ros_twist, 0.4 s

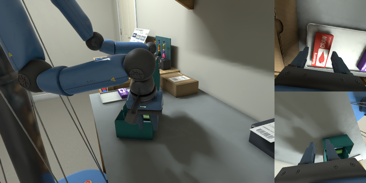R 471 -278 133, 8 33 -94, -97 25 0, 34. L 544 328 41, -1 -1 -100, -97 -22 1, 70. Base. Camera 436 -778 449, 1 93 -38, 100 -4 -6

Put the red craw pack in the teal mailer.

right_twist: {linear: {x: 0.000, y: 0.000, z: 0.000}, angular: {x: 0.00, y: 0.00, z: 0.00}}
right_gripper: {position: 0.034}
left_twist: {linear: {x: -0.001, y: 0.001, z: -0.041}, angular: {x: 0.00, y: -0.01, z: 0.00}}
left_gripper: {position: 0.070}
cmd_vel: {linear: {x: 0.000, y: 0.000}, angular: {z: 0.000}}
